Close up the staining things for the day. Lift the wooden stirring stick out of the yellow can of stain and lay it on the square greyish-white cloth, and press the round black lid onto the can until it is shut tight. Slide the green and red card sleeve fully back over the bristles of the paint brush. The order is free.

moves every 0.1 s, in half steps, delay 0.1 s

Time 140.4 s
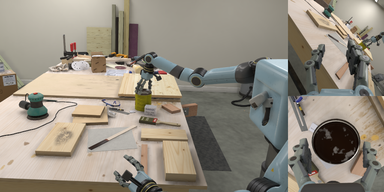C519 R502634650485598512560500580104e581595609 L487631439443502582562435544050e597632409

R498478502
R495472503
R491476506
R488484508
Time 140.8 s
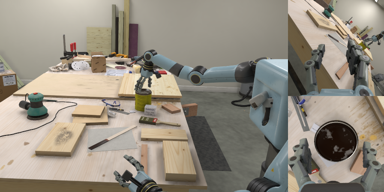C519 R501629651485598512560500580104e579590609 L487631439443502582562435544050e597632409

hold
hold
hold
R502498500500500500460
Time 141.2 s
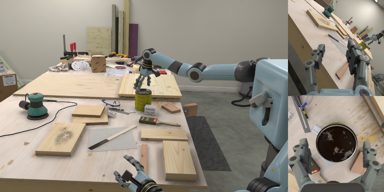C519 R500628651485598512560500580104e578588608 L487631439443502582562435544050e597632409

R502498500500500500460
R500498500500500500460
R500500500500500500460
R500500498500500500460
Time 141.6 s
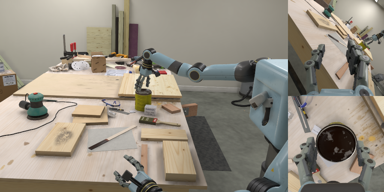C519 R500628651485598512560500580070e578587608 L487631439443502582562435544050e597632409

R502498500500500500460
R502498500500500500460
R502498500500500500460
hold
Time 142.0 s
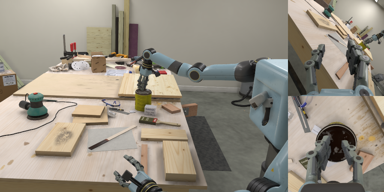C519 R500628651485598512560500580012e578587608 L487631439443502582562435544050e597632409

hold
hold
hold
R500506500
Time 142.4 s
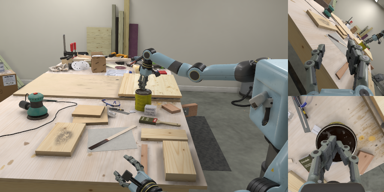C519 R500628651485598512560500580000e578587608 L487631439443502582562435544050e597632409

R500516500
R500524500
R500526500
R502530500
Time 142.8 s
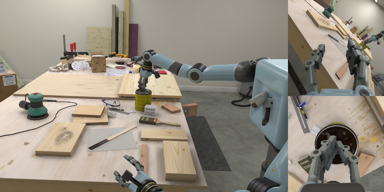C519 R500631651484598512560500580000e578588608 L487631439443502582562435544050e597632409

R502538500
R500542500
hold
R500532500
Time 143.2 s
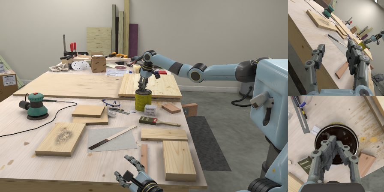C519 R500631651484598512560500580000e578588608 L487631438443502582562435544050e597632409

R500514500
R500498500
R500484500
R500480500
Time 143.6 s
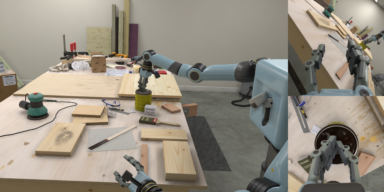C519 R500630651485598511560500580000e578588608 L486631439443502582562435544050e597632409

R502486500
hold
hold
R500498500
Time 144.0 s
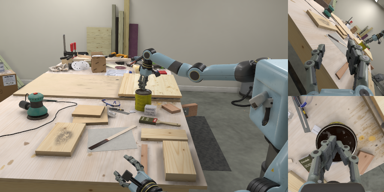C519 R500628651485598512560500580000e578588608 L487631439443502582562435545050e597632409

hold
hold
R500484500500500500540
R502468498500500500540
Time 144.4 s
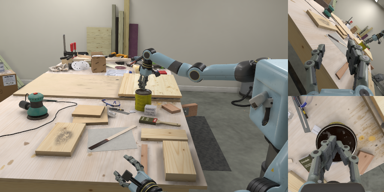C519 R500627651485598512560500580000e578587608 L486631439443502582562435544050e597632409

R507450495502500502540
R509440494503500505540
R514438492505500507540
R518442491504500509540
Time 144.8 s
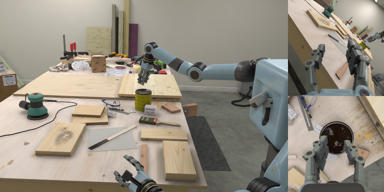C519 R501615650481597514560500580051e579588609 L487631439443502582562435544050e597632409

R516456491505500507540
R511470494503500505539
R507486497
hold
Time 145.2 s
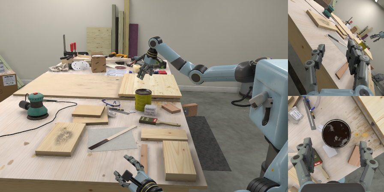C519 R504608649477596517560501580104e581591611 L487631439443502582562435544050e597632409

R500500500
hold
hold
hold
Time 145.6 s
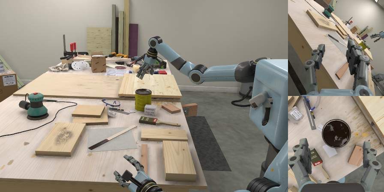C519 R504608649478596516560501580104e581591611 L487631439443502582562435544050e597632409

hold
hold
hold
hold
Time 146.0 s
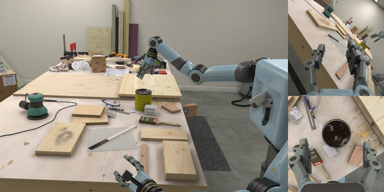C519 R504608649478596516560501580104e581591611 L487631439443502582562435544050e597632409

hold
hold
hold
hold
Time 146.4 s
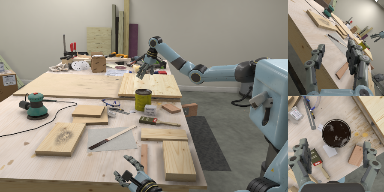C519 R504608649478596516560501580104e581591611 L487631439443502582562435544050e597632409

hold
hold
hold
hold
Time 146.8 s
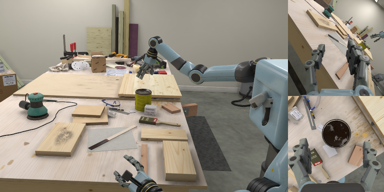C519 R504608649478596516560501580104e581591611 L487631439443502582562435544050e597632409

done
